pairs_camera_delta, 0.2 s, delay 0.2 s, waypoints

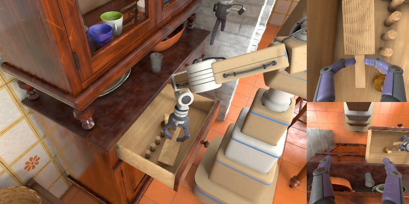R 294 -308 999, 0 71 70, -51 60 -61, 126, tips 0 -74 146, 0 74 147. L 101 176 1011, -10 86 51, -94 -25 25, 18, tips 0 22 130, 0 -12 131. Camera 885, 0 -71 -70

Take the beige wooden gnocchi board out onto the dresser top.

R: position x=+0 y=+0 z=+0 rotation rx=+0.0 ry=-0.1 rz=+0.1 | L: position x=-14 y=-93 z=-22 rotation rx=-1.8 ry=+5.9 rz=+7.8 grip=-15 thumb thumb_x=+0 thumb_y=-17 thumb_z=-9 index index_x=+0 index_y=+26 index_z=-19
